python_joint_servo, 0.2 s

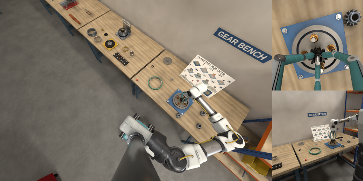R joints 78 45 -93 107 78 -82 -65, 560 -189 99, 0 -1 -100, -61 79 0, 22, tips 0 -16 199, 15 9 199, -16 9 199. Torso joints 473. Base. Camera 24 25 1122, 29 22 -93, 60 -80 -1
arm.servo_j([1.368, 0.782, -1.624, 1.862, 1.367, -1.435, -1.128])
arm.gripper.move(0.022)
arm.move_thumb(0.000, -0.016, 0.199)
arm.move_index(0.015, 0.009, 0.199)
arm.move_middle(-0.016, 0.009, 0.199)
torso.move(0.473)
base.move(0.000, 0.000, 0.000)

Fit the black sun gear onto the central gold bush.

arm.servo_j([1.357, 0.779, -1.628, 1.856, 1.355, -1.425, -1.128])
arm.gripper.move(0.007)
arm.move_thumb(0.000, 0.001, 0.193)
arm.move_index(-0.010, -0.003, 0.189)
arm.move_middle(0.010, -0.005, 0.188)
